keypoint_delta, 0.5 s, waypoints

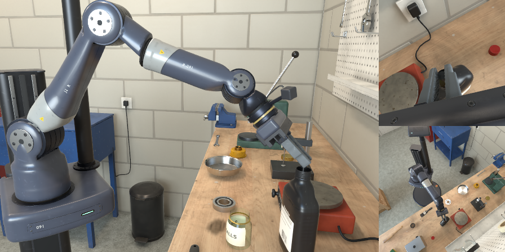R 259 247 614, 66 69 -31, -43 1 -90, 12. Camera 494, 0 27 96, 100 0 0

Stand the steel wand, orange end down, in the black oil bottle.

R500502500495501489505501511
